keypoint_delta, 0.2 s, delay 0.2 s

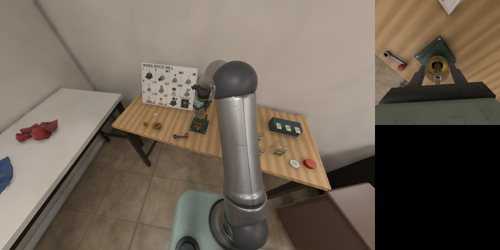R 88 578 560, 0 100 1, 77 0 64, 63. Base. Head 9 51. Camera 694, 0 78 62, 100 0 0

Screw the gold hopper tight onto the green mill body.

R500498499503500490497500511 B500500500
